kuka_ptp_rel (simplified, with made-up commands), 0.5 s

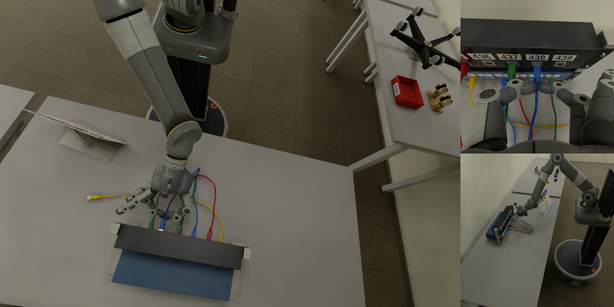R joints 19 48 36 115 56 -45 53, 731 75 140, 73 -7 -68, -10 -100 -1, 1, tips 0 -14 158, 30 122 160, 0 11 160, -30 124 158. Torso joints 767. Base. Camera 801 163 820, -42 12 -90, -11 98 18

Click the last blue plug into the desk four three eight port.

PTP_REL {A1 -0.67, A2 0.69, A3 -0.71, A4 -2.38, A5 0.71, A6 1.52, A7 -1.96}
GRIP(0.0)
SET_thumb({thumb_x 0.0, thumb_y 1.1, thumb_z -0.6})
SET_index({index_x 0.0, index_y -8.6, index_z 6.2})
SET_middle({middle_x 0.0, middle_y -2.5, middle_z -1.6})
SET_ring({ring_x 0.0, ring_y -3.9, ring_z 3.0})
SET_base({forward -0.3, left 0.0, turn_left 0.02})
